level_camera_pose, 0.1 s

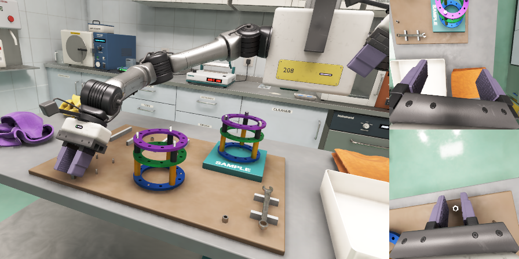R -244 277 461, -22 78 -59, -94 0 35, 26. L 353 22 532, -39 89 22, 51 1 86, 94. Camera 317, 3 34 94, 100 -8 0
R439569365478578441406500535026 L588505383461589522551501586094

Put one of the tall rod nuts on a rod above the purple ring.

R439570365478578441406500535026
